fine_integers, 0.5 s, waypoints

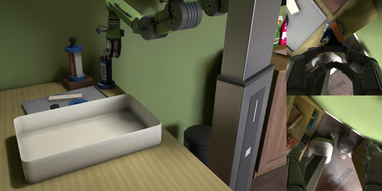R 459 -251 265, 7 11 -99, 23 -97 -9, 126, tips 18 -74 147, 18 74 147, -18 74 147, -18 -74 147. L 509 133 161, 0 8 -100, 54 -84 -6, 33, tips 19 23 147, 18 -26 147, -18 -5 141, -18 5 141. Base. Camera -529 1033 580, 62 -66 -42, -73 -68 0
45861,-25053,26470,-30148,-3429,-1274,12610,1842,-7383,14668,1842,7364,14674,-1842,7364,14674,-1842,-7364,14674,50906,13314,16066,-29420,-8720,-295,3335,1882,2300,14686,1842,-2635,14667,-1842,-541,14086,-1842,520,14089,0,0,0

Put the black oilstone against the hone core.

45740,-25006,26457,-30157,-3431,-1299,12610,1842,-7381,14669,1842,7362,14674,-1842,7362,14675,-1842,-7362,14675,50284,14357,15651,-30081,-8951,-640,1895,1876,-384,13584,1842,1220,12944,-1842,989,13276,-1842,-1009,13277,28,-12,-3
